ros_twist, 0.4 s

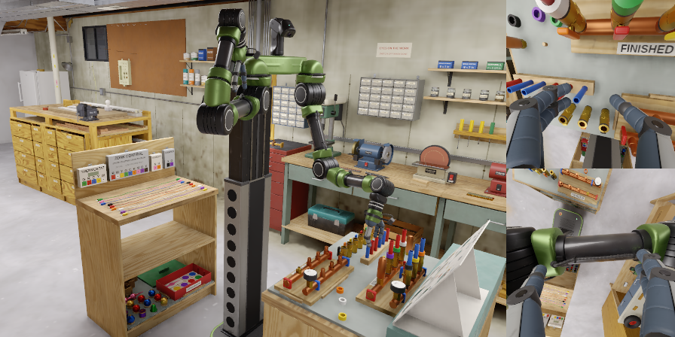R 143 -385 1642, 0 1 -100, 39 -92 -1, 126, tips 0 -75 146, 12 74 147, -12 74 147. L 555 41 1011, 1 21 -98, -6 -98 -21, 56, tips 0 37 145, 12 -36 147, -12 -36 147. Base. Camera 1115 -1465 1733, -61 74 -27, 77 64 3

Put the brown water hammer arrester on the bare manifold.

right_twist: {linear: {x: 0.000, y: 0.007, z: 0.001}, angular: {x: 0.00, y: 0.00, z: 0.00}}
right_gripper: {position: 0.126}
right_thumb: {thumb_x: 0.000, thumb_y: 0.000, thumb_z: 0.000}
right_index: {index_x: 0.000, index_y: 0.000, index_z: 0.000}
right_middle: {middle_x: 0.000, middle_y: 0.000, middle_z: 0.000}
left_twist: {linear: {x: 0.035, y: 0.106, z: 0.002}, angular: {x: 0.00, y: 0.00, z: 0.18}}
left_gripper: {position: 0.054}
left_thumb: {thumb_x: 0.000, thumb_y: -0.002, thumb_z: -0.001}
left_index: {index_x: 0.000, index_y: 0.005, index_z: 0.000}
left_middle: {middle_x: 0.000, middle_y: 0.004, middle_z: 0.000}
cmd_vel: {linear: {x: 0.000, y: 0.000}, angular: {z: 0.000}}
